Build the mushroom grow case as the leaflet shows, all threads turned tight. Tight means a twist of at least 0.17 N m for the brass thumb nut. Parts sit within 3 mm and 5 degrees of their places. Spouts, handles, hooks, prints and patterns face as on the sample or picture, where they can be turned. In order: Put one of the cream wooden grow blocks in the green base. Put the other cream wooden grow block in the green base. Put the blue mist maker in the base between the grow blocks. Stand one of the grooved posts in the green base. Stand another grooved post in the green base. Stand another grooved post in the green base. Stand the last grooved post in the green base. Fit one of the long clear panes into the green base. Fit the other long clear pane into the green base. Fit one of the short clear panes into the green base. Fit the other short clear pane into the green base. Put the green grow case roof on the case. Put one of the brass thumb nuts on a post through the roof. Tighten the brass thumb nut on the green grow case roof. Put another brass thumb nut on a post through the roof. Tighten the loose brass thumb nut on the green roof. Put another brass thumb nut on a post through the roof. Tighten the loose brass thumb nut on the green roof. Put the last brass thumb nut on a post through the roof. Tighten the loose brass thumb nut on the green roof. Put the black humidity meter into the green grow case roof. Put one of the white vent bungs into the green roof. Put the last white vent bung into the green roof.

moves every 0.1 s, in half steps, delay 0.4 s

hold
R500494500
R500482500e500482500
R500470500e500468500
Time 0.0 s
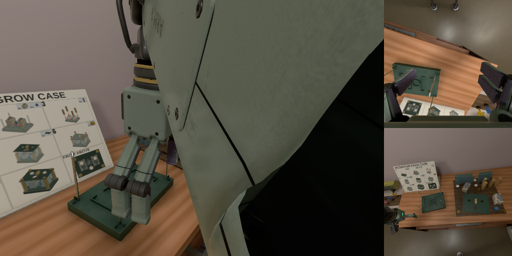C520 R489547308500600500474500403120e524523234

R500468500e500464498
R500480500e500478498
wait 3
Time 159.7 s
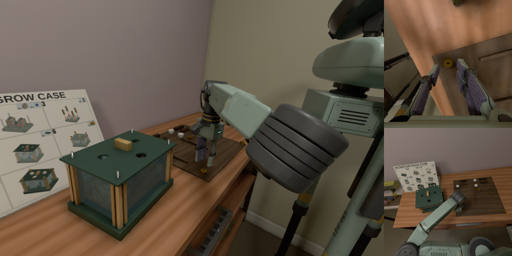C520 R519584396500600500435500576037e536526307

R500522500
R500528500
R500530500
R500526500
R500520500
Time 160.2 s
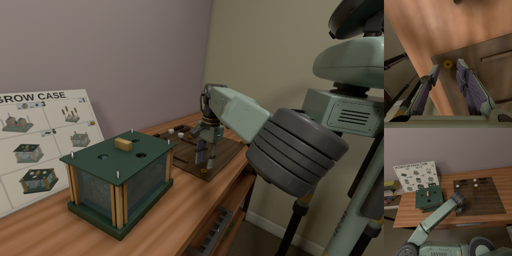C520 R519586396500600500436500577037e535527307

R500510500
hold
hold
R500500500500500500475
hold
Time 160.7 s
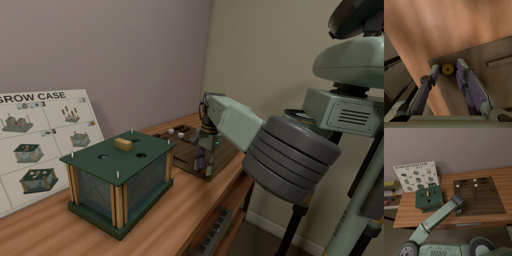C520 R519593396500600500436500577037e534529307

hold
hold
hold
hold
hold
hold
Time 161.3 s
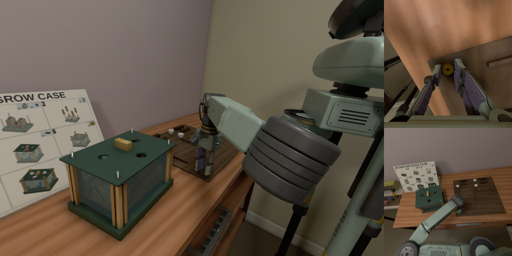C520 R519593396500600500436500577023e534529307

hold
hold
R500482498
R498460498
R487436499500498500500
R476420495500494500500e508474507
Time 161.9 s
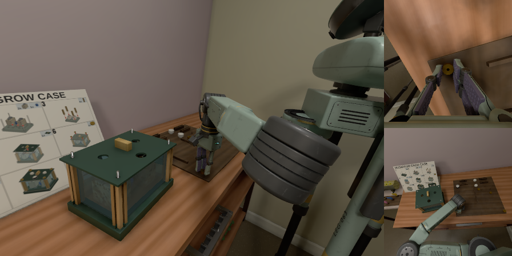C520 R519593396500600500436500577022e534529307

R464410494500484498500e508468508
R455410492500472498500e511456514
R446410489500456500500e514448517
R440410487498446500500e511448520
R433420482498442500500e494474520
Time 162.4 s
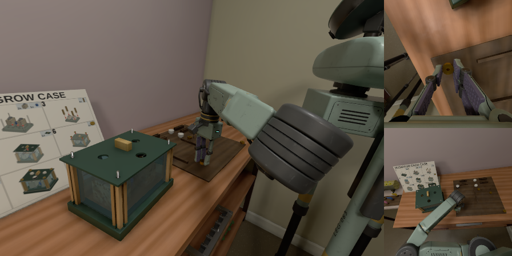C520 R515578395500600500433500574022e537523308

R427430477500440500500e490486519
R423442466500440502500e485498514
R419450459498440502500e487494513
R413460452498440500500e495484515
R414470445498446500500e500480516
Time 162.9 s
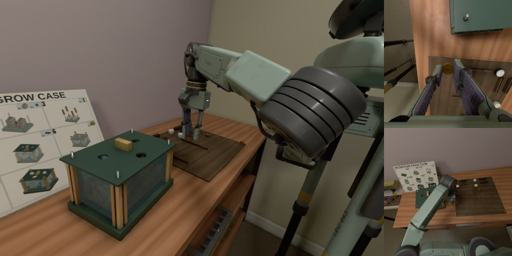C520 R502556392501600500410500543022e538514312

R413478441498452502500
R412484437498454502500
R415492439498454502500
R414496437498450502500
R412498434498444502500
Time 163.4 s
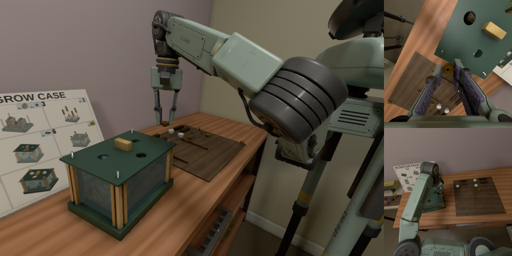C520 R480543380501600500401501490022e536511316

R414500435498444502500
R416504435498446502500
R416510437498448502500
R423522441498456502500
R433532449498464500500
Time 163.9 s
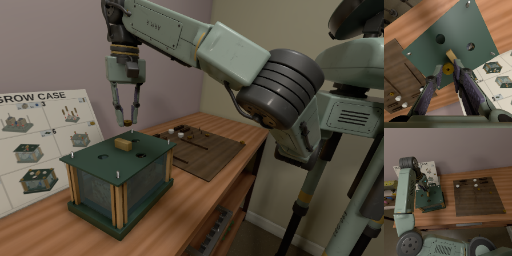C520 R454540361501600500419501442022e529509324

R458536468498478500500
R478534484497490503500
R493520495
hold
hold
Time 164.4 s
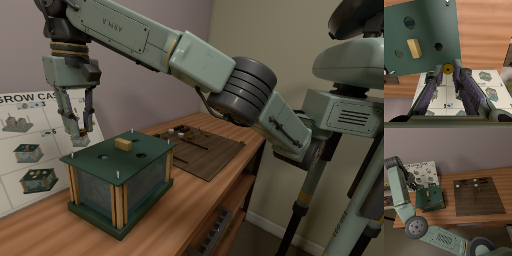C520 R435545346501600501449502414022e518514333

R500502500
R500506500
R500510500502500500500
R498510500
R498510500
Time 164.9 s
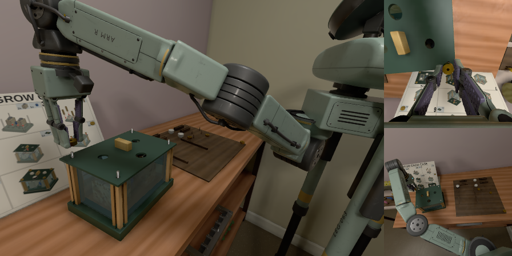C520 R434548345500600500451499413022e519515332

R500510500
R500510498
R500510498
R500510500
R500510500
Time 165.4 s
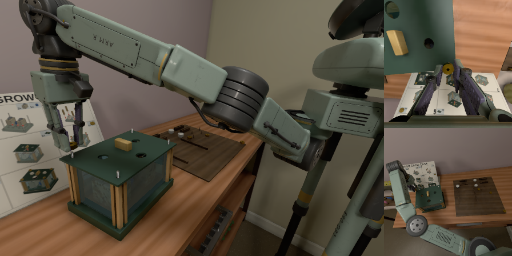C520 R433551345500600500451500413022e519516331

R500510500
R500510500
R500510500
hold
hold
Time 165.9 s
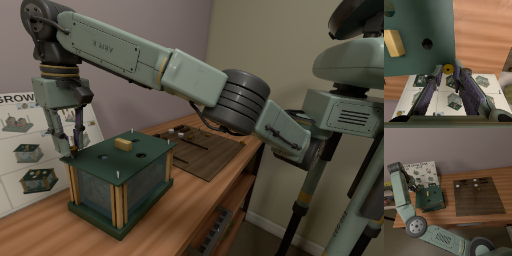C520 R433554345500600500451500413022e519517329

R500500500
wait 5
R500502500500508500504
R500504500500522500500
R500504500500552500500
R500504500500580500500
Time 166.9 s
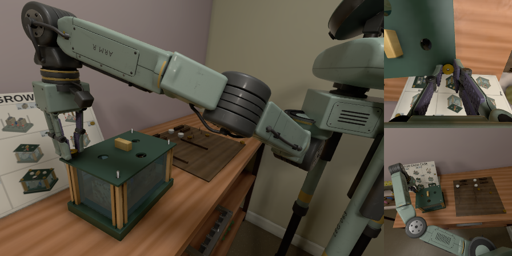C520 R433555345500600500451500413022e519518329

R500504500500600500500
R500504500500610500500
R500504500500610500500
R500504498500610500500
R500504498500614500500
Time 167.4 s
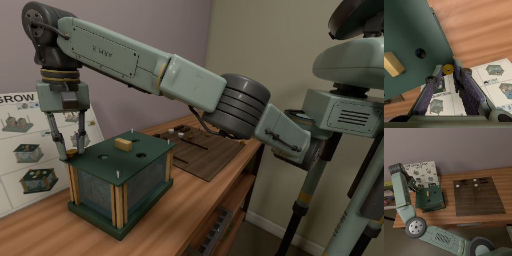C520 R433555345500600500417500444023e519519329

R500504498500612500500
R498504498500614500500
R498504498500614500500
R498504498500612500500
R498504498500612500500
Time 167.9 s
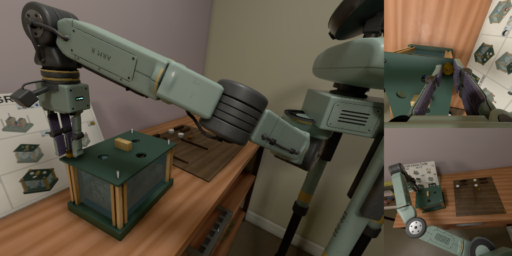C520 R434555345500600500414500550023e518521328

R498504498502614502500
R498504498502614502500
R498504500500610502500
R498504500500614500500
R496504501500614500500
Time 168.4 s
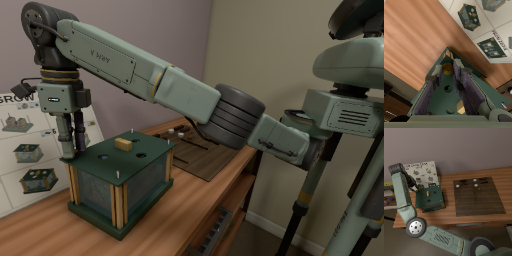C520 R434555345500600500501500600023e517523328

R498504500500614500500
R498504500502614502500
R498504500502612502500
R498504502500612500500
R498504502500612500500
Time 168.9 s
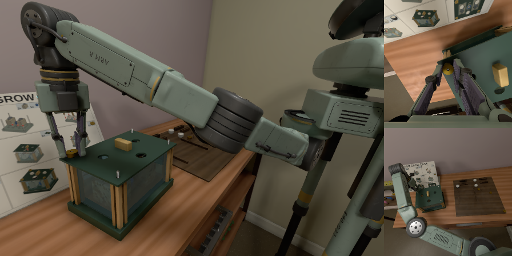C520 R434555344501600500581499559022e516524328

R498504502500614500500
R498504502500614500500
R498504502502612500500
R500504502502614500500
R500504502502614502500
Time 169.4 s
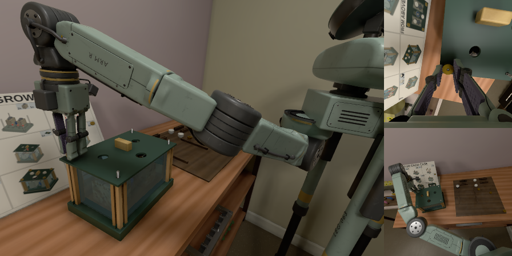C520 R433555344500600500592500460022e516526328

R500504502500606502500
R500504502500568500500
hold
hold
hold
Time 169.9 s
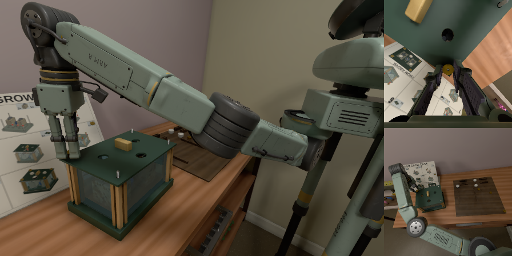C520 R433555345500600500513500401022e516527328

R500500500500500500500
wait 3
R500502500500494500510
R500504502500484500509
R500504502500450500500
R498502500500416500500
R498500498500398500500
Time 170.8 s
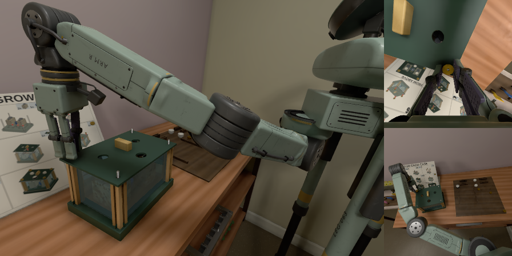C520 R433555345500600500494500400022e516527327

R500500498500396500500
R500500500500396500500
R500500500500396500500
R500500500500396500500
R500502498500398500500
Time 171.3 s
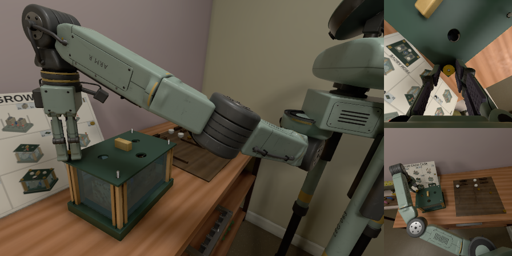C520 R433556345500600500554500416031e516526327

R500502498500396500500
R500500500500394500500
R500500500500396500500
R500500500500398500500
R500500498500396500500
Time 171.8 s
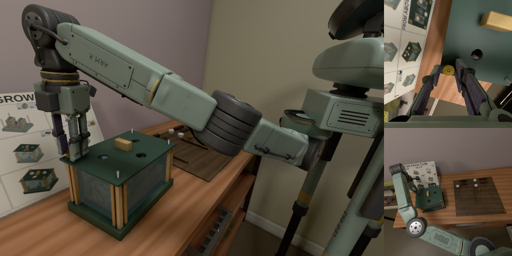C520 R433556345500600500600500497031e516525327

R502500500500396500500
R502500500500396500500
R500500500500394500500
R500500500500396500500
R500502502500396500500
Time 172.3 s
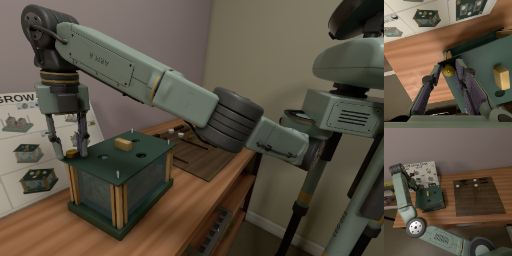C520 R433556344500600500558500581031e517523327

R500500500500398500500
R500500500500398500500
R502500500500396500500
R502502500500396500500
R500500502500396500500
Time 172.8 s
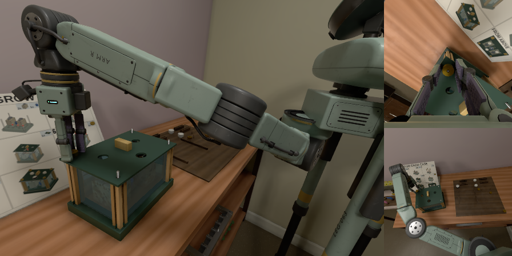C520 R433556345500600500466500594031e518522328

R500500502500394500500
R500500502500398500500
R500502500502398498500
R498500500500396500500e498498502
R498500500500398500500
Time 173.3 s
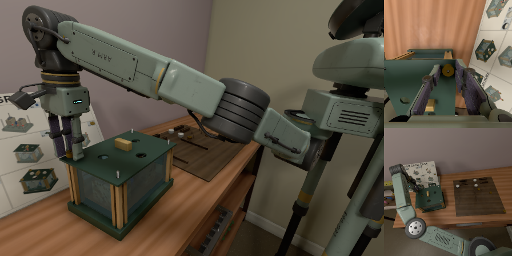C520 R434556345500600500406500533031e519520328

R500500500500404500500
R500500500500418500484
R500500500500448500500
R500500500500476500500
R500500500500500500500
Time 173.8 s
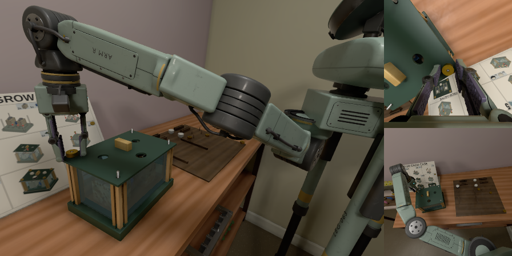C520 R433557345500600500418500442031e519518328

R500500500500518500500
R500500500500550500500
R500500500500580500500
R500500500500596500500
R500500498500602500500
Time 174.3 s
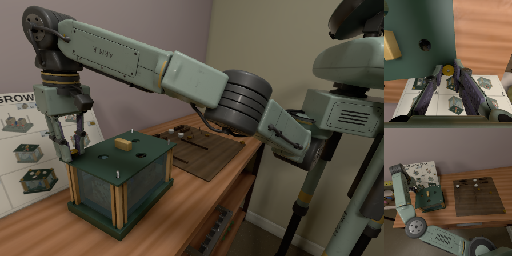C520 R433557345500600500447500416022e520517329

R500500498500606500500
R500500498500604500500
R500500498500602500500
R498500498500604500500
R498500498502606500500
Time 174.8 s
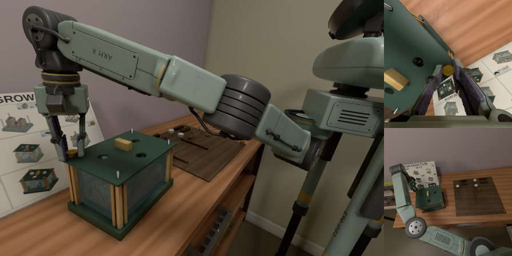C520 R434557345500600500405500469022e519519328

R498500498502606500500
R498500498500604502500
R498500498500604502500
R496500499500604502500
R496500501500604502500
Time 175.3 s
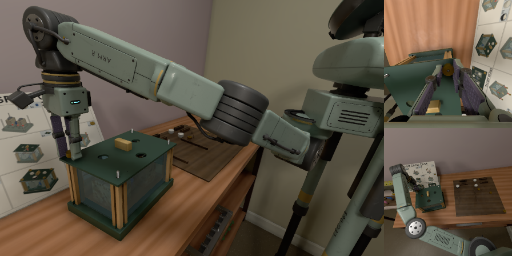C520 R434557345501600500427500568022e518522328

R496500501502606502500
R496500501502604502500
R496500501502602502500
R496500501502606502500
R498500502502606502500
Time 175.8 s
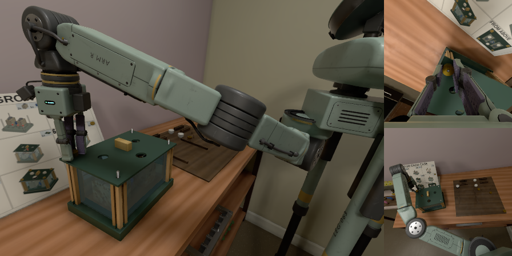C520 R434557344501600500506500600022e517523327

R498500502502604502500
R498500502500604500500
R498500502500604500500
R498500502502604502500
R498500502502604500500
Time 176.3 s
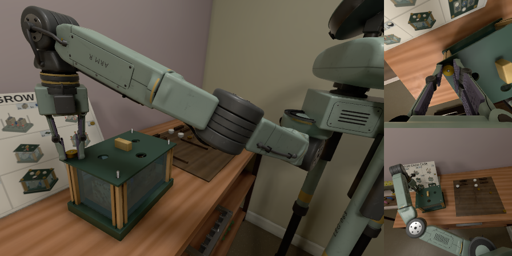C520 R433557344501600500586499551022e517525327

R500500502502606500500
R500500502502606502500
R500500502502604502500
R500500502502604500500
R500500502502606500500
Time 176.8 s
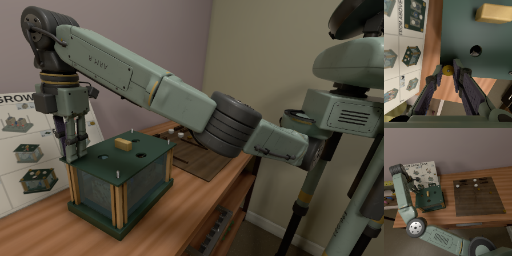C520 R433557344501600500586499450022e516526327

R500500502502598502500
R500500500502562502500
R500500500502524500500
hold
hold
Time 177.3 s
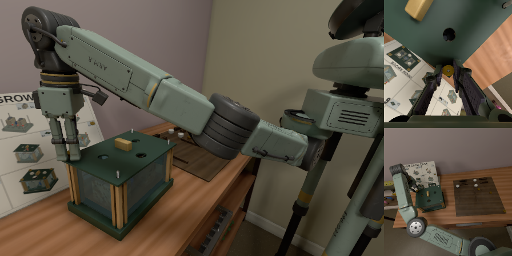C520 R433557345501600500507500400022e516527327

R500500500502494500510
R500500500502482500509
R500500500500448500500
R500500500500414500500
R500500500500400500500
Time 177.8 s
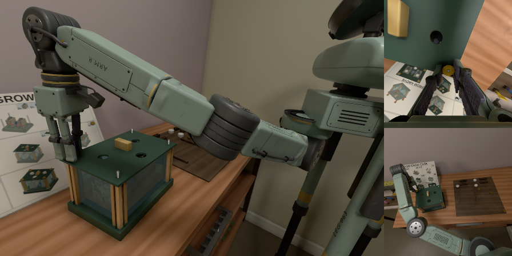C520 R433557345500600500489500401022e516527327

R500500498500394500500
R500498500500394500500
R500500500500396500500
R500500498500396500500
R500500498500394500500
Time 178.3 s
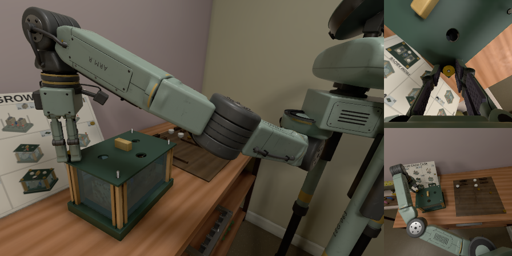C520 R433557345500600500543500410031e516527327

R500500500500396500500
R500500500500394500500
R500500500500396500500e498502500
R500500500500398500500
R500500500500394500500
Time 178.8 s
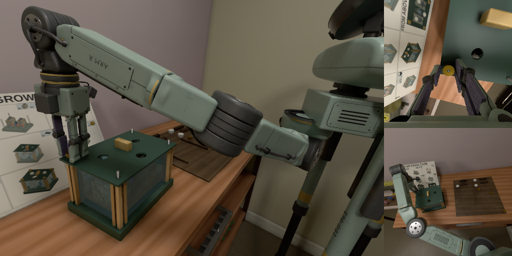C520 R433557345500600500599500485031e517525327

R502500500500394500500
R502500500500396500500
R500500500500394498500
R500500500500396498500
R500500500500396500500
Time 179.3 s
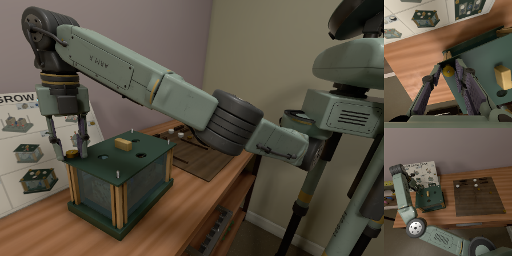C520 R433557345500600500560500580031e517524327

R502500500500394500500
R500500500500394500500
R500500500500396500500
R500500502500396500500
R500500500500396500500
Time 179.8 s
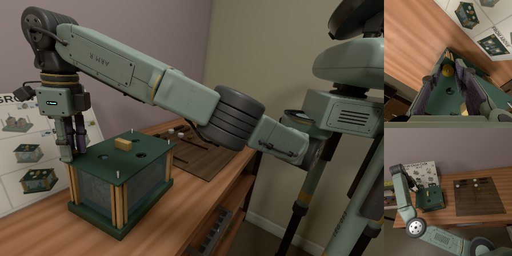C520 R433557344501600500477500597031e517523327

R500500500500394500500
R500500500500394500500
R500500502500396498500
R500498502500398498500
R500500500500398500500
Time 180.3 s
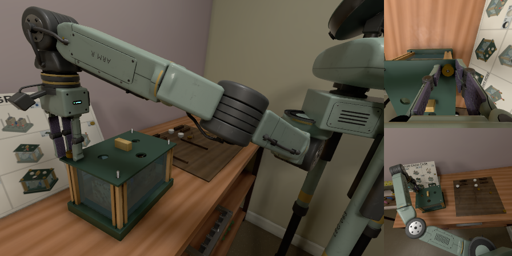C520 R433557345500600500406500534031e518521327

R500500500500404500500
R500500500500420500485
R500500500500448500500
R500500500500476500500
R500500500500500500500
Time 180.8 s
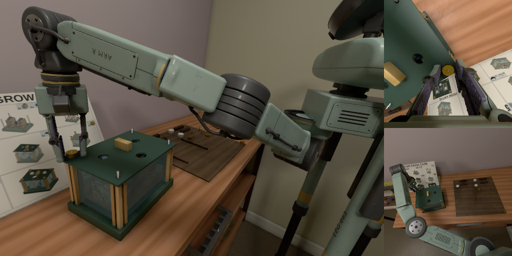C520 R433557345500600500419501441031e519518328

R500500502500520500500
R500500502500550500500
R500500500500578500500
R500500500500598500500
R500500500500602500500
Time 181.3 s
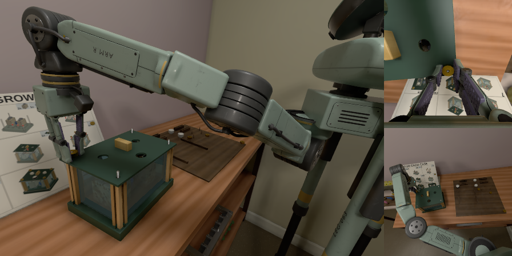C520 R433557345500600500449500414022e520517329

R500500500500604500500
R500500500500606500500
R500500500500606500500
R500500500502606500500
R500500500502606500500
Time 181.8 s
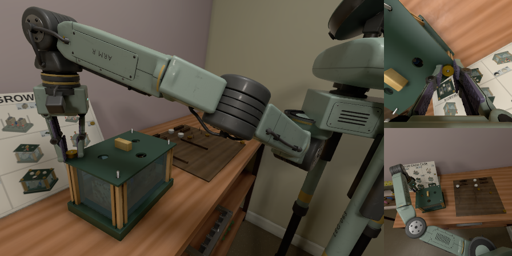C520 R433557345500600500403500478022e519519328

R500500500502604500500
R500500498502604500500
R500500498502604500500
R500500498502602502500
R498500498502604502500
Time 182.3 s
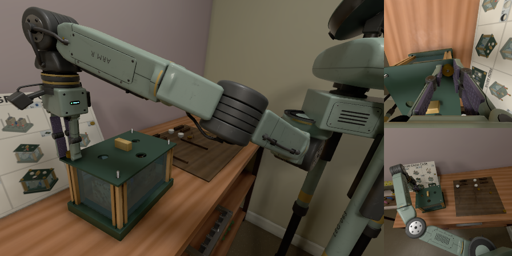C520 R433557345501600500421500561022e518521328

R498500500502606500500
R498500500502606500500
R498500500502602500500
R498500498502602500500
R498500500502604500500
